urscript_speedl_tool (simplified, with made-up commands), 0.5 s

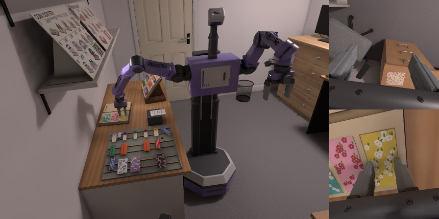R -399 838 1398, -1 100 0, 100 1 6, 36. L 489 474 865, 0 100 0, 99 0 11, 94. Base. Camera 884, -4 51 86, 100 8 0

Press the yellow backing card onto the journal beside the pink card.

right: speedl(in_tool([0.000, 0.000, 0.017, 0.00, 0.00, 0.00]), a=5)
right: rq_move(156)
left: speedl(in_tool([0.000, 0.000, 0.000, 0.00, 0.00, 0.00]), a=5)
left: rq_move(0)
set_base([0.000, 0.000, 0.000])
